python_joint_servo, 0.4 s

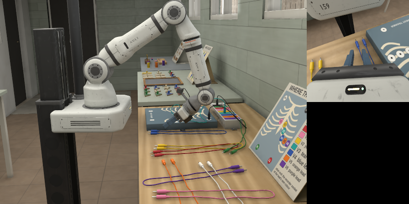R joints 2 50 115 9 66 3, 350 21 852, -77 17 -62, 21 98 0, 24. Torso joints 542. Base. Camera 410 -1461 1312, -8 97 -23, 100 7 -3
arm.servo_j([0.035, 0.877, 2.011, 0.156, 1.153, 0.048])
arm.gripper.move(0.024)
torso.move(0.542)
base.move(0.000, 0.000, 0.000)

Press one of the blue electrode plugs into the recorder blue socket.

arm.servo_j([0.010, 0.895, 2.123, 0.164, 1.026, 0.025])
